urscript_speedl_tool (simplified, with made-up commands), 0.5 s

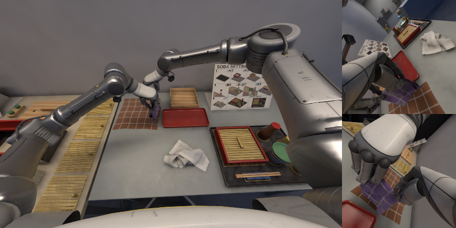R -105 457 525, -1 100 6, -100 -1 -3, 0, tips 17 43 134, 26 58 136, 6 58 135, -11 51 132. L -102 458 425, 1 99 16, -100 2 -2, 0, tips 17 -42 134, 25 -59 135, 6 -58 135, -11 -53 132. Base. Head -3 50. Camera 1452, 0 77 64, 100 0 0

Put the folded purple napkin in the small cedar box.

right: speedl(in_tool([0.003, 0.002, -0.002, 0.00, 0.00, 0.00]), a=5)
right: rq_move(255)
right: set_thumb([0.000, 0.000, 0.000])
right: set_index([0.000, 0.000, 0.000])
right: set_middle([0.000, 0.000, 0.000])
right: set_ring([0.000, 0.000, 0.000])
left: speedl(in_tool([0.002, 0.002, -0.002, 0.00, 0.00, 0.00]), a=5)
left: rq_move(255)
left: set_thumb([0.000, 0.000, 0.000])
left: set_index([0.000, 0.000, 0.000])
left: set_middle([0.000, 0.000, 0.000])
left: set_ring([0.000, 0.000, 0.000])
set_base([0.023, -0.013, -0.002])
set_head([0.00, 0.00])
